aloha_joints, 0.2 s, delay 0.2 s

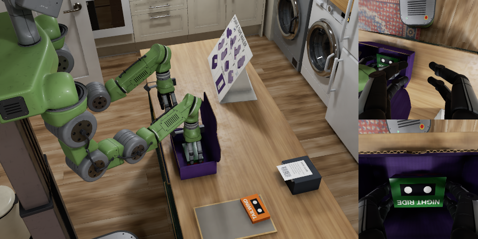R joints -26 5 55 36 40 -117 -17, 520 31 905, 0 0 -100, 14 99 0, 104, tips 18 -60 147, 18 59 147, -18 59 147, -18 -60 146. L joints 5 -18 77 59 84 -161 -17, 478 203 1024, 0 -21 -98, -1 98 -21, 43, tips 18 29 147, 18 -29 147, -18 -29 147, -18 29 147. Torso joints 797. Base. Camera 125 -1077 2112, 22 72 -66, 94 -34 -5
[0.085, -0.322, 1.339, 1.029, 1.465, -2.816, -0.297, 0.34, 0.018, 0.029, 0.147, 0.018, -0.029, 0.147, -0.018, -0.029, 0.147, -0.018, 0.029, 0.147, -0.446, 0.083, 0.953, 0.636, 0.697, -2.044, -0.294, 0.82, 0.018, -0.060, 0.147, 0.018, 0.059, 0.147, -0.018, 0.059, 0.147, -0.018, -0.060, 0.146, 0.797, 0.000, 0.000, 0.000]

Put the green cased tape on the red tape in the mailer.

[0.085, -0.322, 1.339, 1.028, 1.465, -2.816, -0.297, 0.34, 0.018, 0.029, 0.147, 0.018, -0.029, 0.147, -0.018, -0.030, 0.147, -0.018, 0.030, 0.147, -0.445, 0.081, 0.952, 0.639, 0.695, -2.040, -0.296, 0.94, 0.018, -0.069, 0.146, 0.018, 0.068, 0.147, -0.018, 0.068, 0.147, -0.018, -0.069, 0.147, 0.797, 0.000, 0.000, 0.000]
